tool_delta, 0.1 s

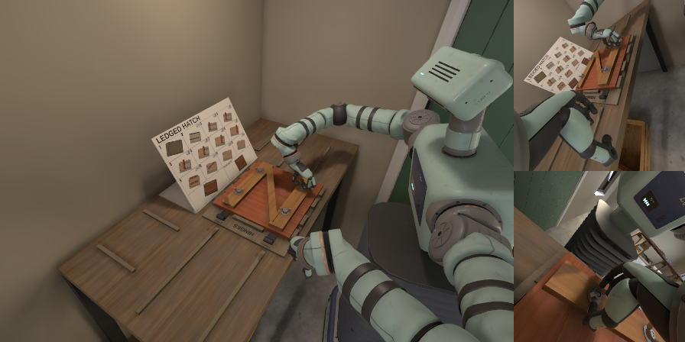R 182 663 781, 0 100 0, 75 0 -66, 18, tips 14 17 91, 14 59 91, 6 36 61. L 112 591 403, 0 100 0, 38 0 -92, 27, tips 13 -12 91, 13 -67 91, 6 -37 62. Base. Camera 713, 1 60 80, 100 -1 0

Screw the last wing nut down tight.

R500500503500500500494t501504500i501495500m500500501 L500500500500500500499t501500500i500500500m500500500 B500500500
